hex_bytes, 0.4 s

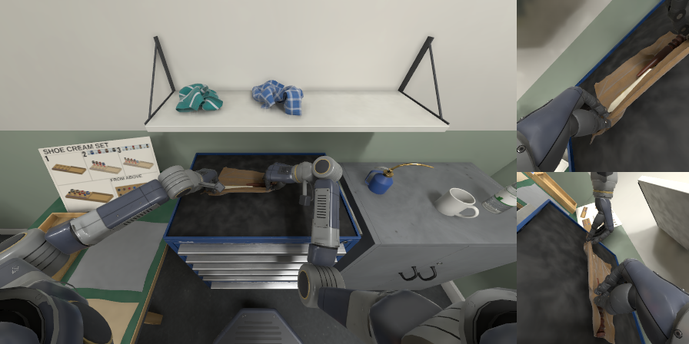R 42 514 420, -22 94 25, -91 -30 29, 0, tips 14 37 125, 22 49 125, 4 49 126, -13 47 122, -27 49 109. L -175 536 419, 1 100 9, -17 9 -98, 0, tips 17 -44 125, 22 -58 127, 3 -49 127, -12 -47 122, -28 -49 109. Base. Head 0 46. Camera 1549, 0 72 70, 100 0 0

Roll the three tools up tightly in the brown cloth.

8E777E82D87B8097DEFFF80080080080080080080080080080080080080080080081F88B8227D58037D9FFF8077C27E17F981A7F17FC8197F1800800800800800800800800800800800
